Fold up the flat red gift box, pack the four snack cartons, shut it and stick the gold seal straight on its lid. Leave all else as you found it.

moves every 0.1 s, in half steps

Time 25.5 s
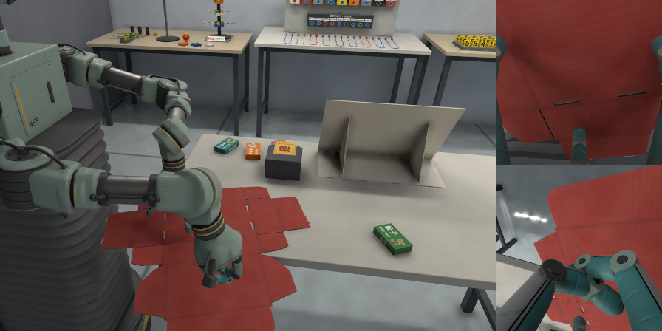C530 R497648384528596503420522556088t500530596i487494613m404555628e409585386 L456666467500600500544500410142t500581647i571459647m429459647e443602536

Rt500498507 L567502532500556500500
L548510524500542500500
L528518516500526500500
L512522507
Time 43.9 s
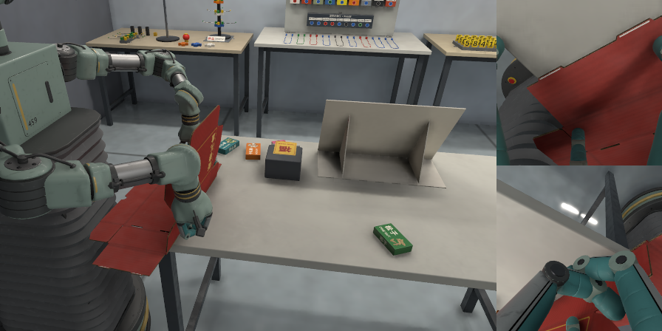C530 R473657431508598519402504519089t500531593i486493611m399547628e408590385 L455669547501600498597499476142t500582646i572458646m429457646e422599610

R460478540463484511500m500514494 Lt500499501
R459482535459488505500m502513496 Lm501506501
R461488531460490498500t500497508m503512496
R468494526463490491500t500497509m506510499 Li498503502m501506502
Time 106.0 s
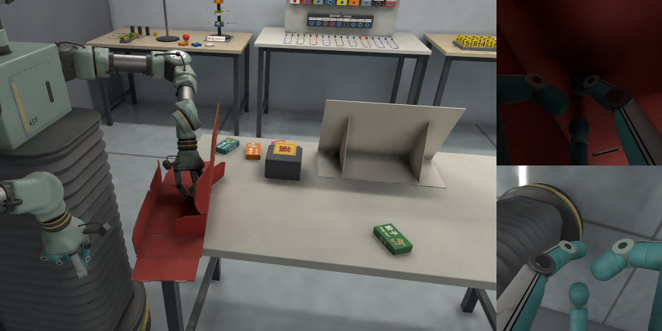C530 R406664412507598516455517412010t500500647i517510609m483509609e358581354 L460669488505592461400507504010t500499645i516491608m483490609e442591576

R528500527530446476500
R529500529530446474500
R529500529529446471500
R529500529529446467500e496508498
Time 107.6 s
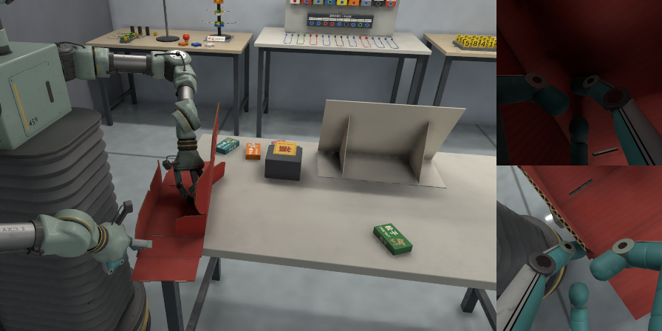C530 R433666430527573563549546426010t500500647i517510609m483509609e366590356 L460669488505592461400507504011t500498645i516491608m483490609e442591576

R545494506491482475500
R546492515484470470500e545494517
R548490520479460467500
R546488524477456467500
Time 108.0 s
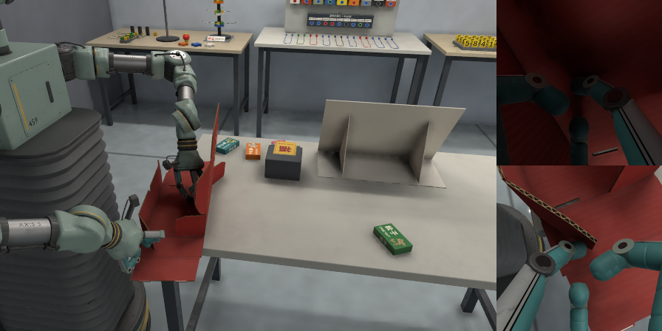C530 R441665432528573562568530434010t500500647i517510609m483509609e372590359 L460669488505592461400507504011t500498645i516491608m483490609e442591576

R534490518483468478500
R517492511490482487500
hold
R500498500
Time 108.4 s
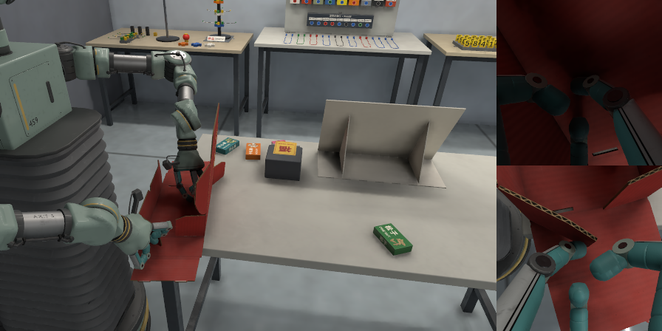C530 R444664434527575561578520440010t500500647i517510609m483509609e377589361 L460669488505592461400507504011t500498645i516491608m483490609e442591576

hold
hold
R508488516481484503500
R519478532463470506500
R527470544448468515500
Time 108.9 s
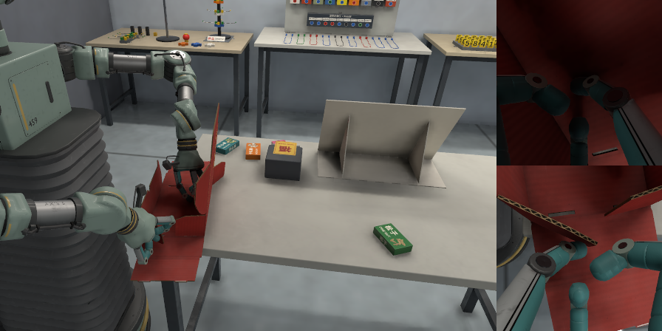C530 R445662436520582554583515446010t500500647i517510609m483509609e382586363 L460669488505592461400507504011t500498645i516491608m483490609e442591576

R526470546446480525500 Lt500532512
R522472546449506535500
R516476544455528540500t500499500
R506482542470552535500
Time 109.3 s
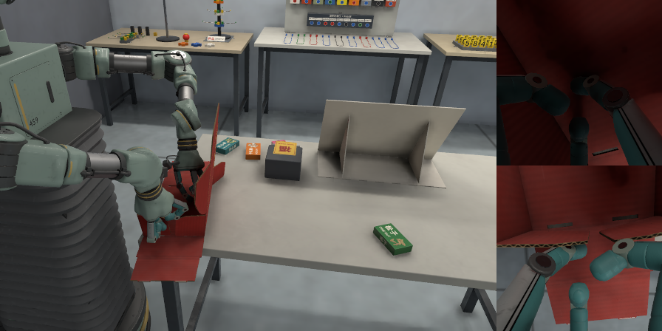C530 R449659443503596529578516439010t500500646i517510609m483509609e402572378 L460669488505592461400507504010t500499645i516491608m483490609e442591576

R499488539486566529500
R494494536495574522500e527488535
R492494536500576522500
R490496535500578520500
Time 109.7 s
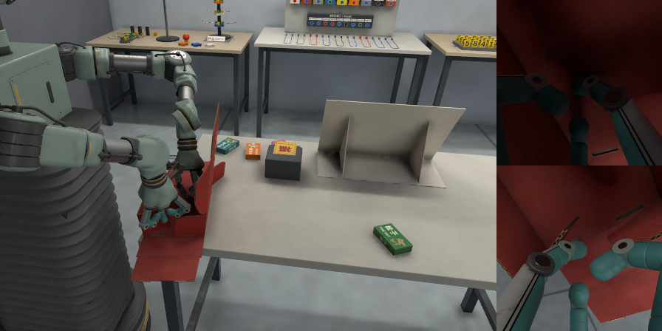C530 R448658449500597524543522413010t500500646i517510609m483509609e408569386 L460669488505592461400507504011t500498645i516491608m483490609e442591576

R485496535500578520500
R482498532499578519500t500499501
R479498530500578520500
R477498529500578520500
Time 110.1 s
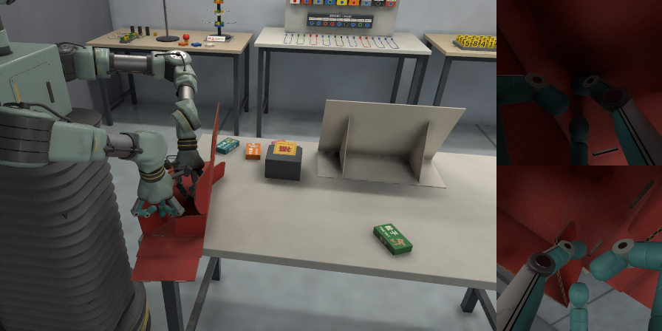C530 R446657454500597524504524403010t500500647i517510609m483509609e410568388 L460669488505592461400507504011t500498645i516491608m483490609e442591576

R476498527500578520500
R472498525500578520500
R469500522500578520500
R466502520500578520500e504500506
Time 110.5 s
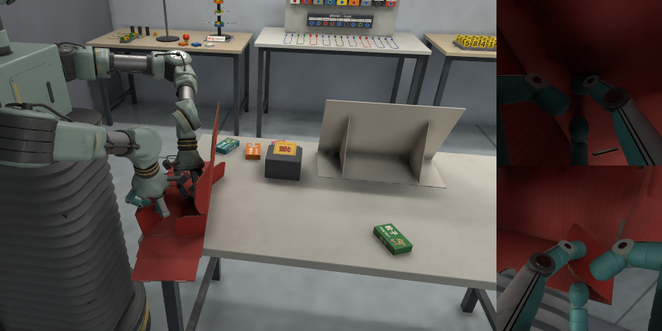C530 R442657459500597524459522412010t500500647i517510609m483509608e410569389 L460669488505592461400507504011t500498645i516491608m483490609e442591576

R466502518499574517500e504500506 Lt500531511
R475500513499554513500
R487494505500526506500
R504474491498490499500
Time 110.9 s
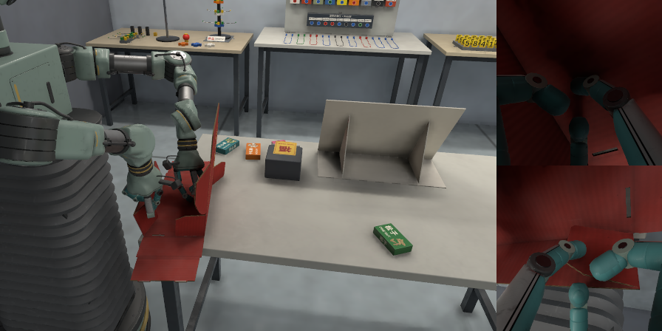C530 R437657461500597524430517431010t500499647i517510609m483509608e411569390 L460669488505592461400507504011t500498645i516491608m483490609e442592576

R514450478497462492500
R510434470493440486500t500501499
R494434472491426481500
R456456486485420479500
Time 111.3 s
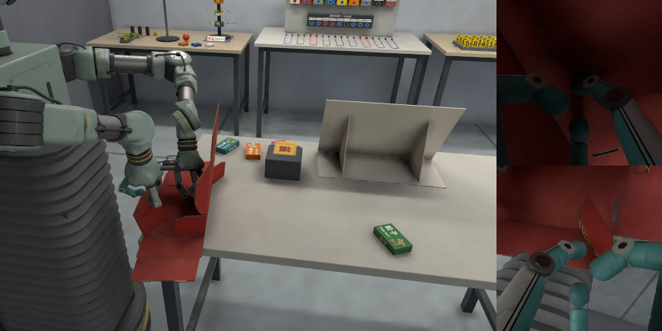C530 R438647457501598520459519411010t500500646i517510609m483509608e408562389 L460669488505592461400507504011t500498645i516491608m483490609e442592576

R425482503482420480500
R411512515482428482500
R422534520484438487500
R454550516488456493500
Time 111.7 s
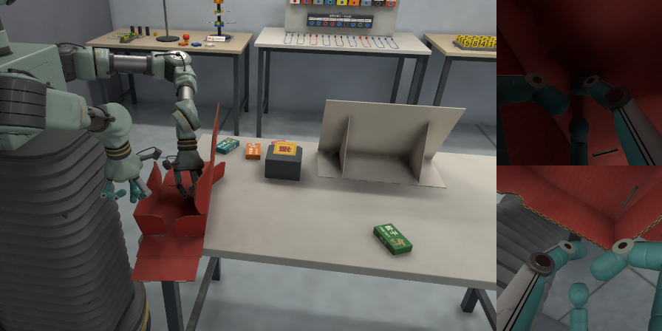C530 R425650459505599511500511401010t500500646i517510609m483509608e408556392 L460669488505592461400507504011t500498644i516491608m483490609e442592576

R488556512493472497500e534522538
R517542507497486503500e526520530
R534522506e518514520
R540506502500500506500
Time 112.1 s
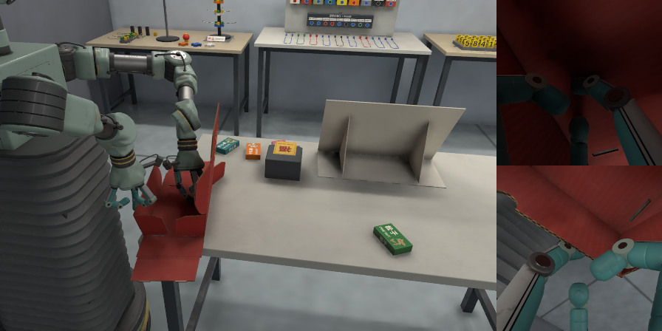C530 R428656460503600509509509401010t500500646i517510609m483509608e413559397 L460669488505592461400507504011t500499645i516491608m483490609e442591576

R538500498500502506500
R510498482498510506500t500500501
R475500461498520506500
R454504433497530503500e462512434 Lt500531512
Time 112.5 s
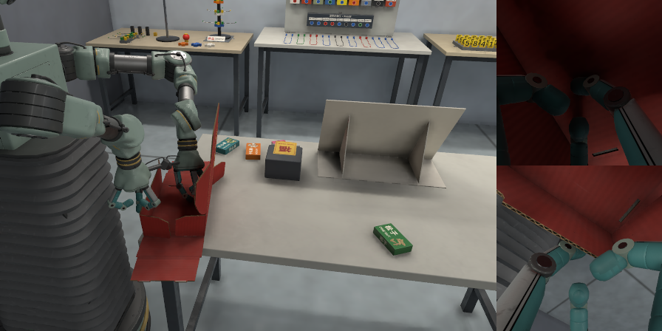C530 R428657457500600508502508400010t500500647i517510609m483509608e413559396 L460669488505592460400507504010t500499645i516491608m483490609e442591576

R451508410497534501500e444528410
R460512392498536499500e426542391
R467516382500536500500e408550384
R471518377500536500500e394556385
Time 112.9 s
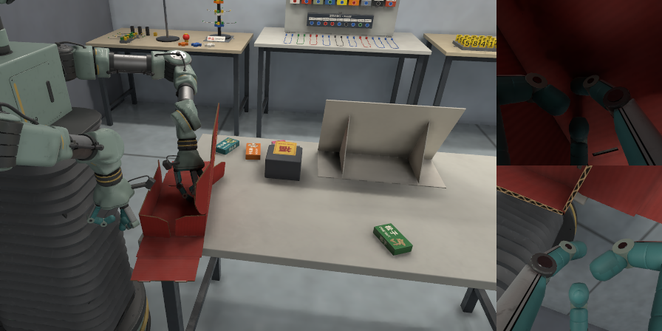C530 R422659439502600507481507402010t500500647i517510609m483509608e401565380 L460669488505592461400507504011t500498645i516491608m483490609e442591576

R471518377500536500500e389550397
R471516377500534500500e383552410
R471516377498534499500e383542423
R471518377499534502500e381542433
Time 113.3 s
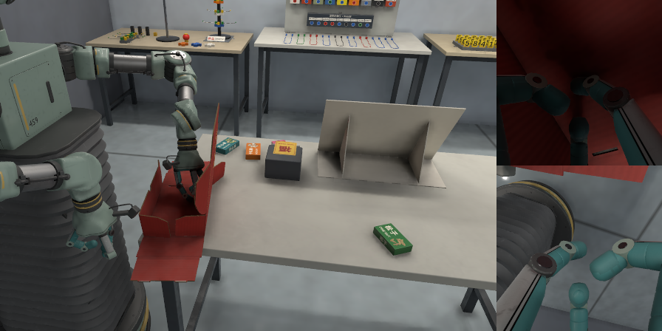C530 R417662418503600507462507408010t500500647i517510609m483509608e381574363 L460669488505592461400507504011t500498645i516491608m483490609e442591576

R475516383498534499500e388536447
R482512419500524500500e422528468
R490506457e462516486
Re489508495
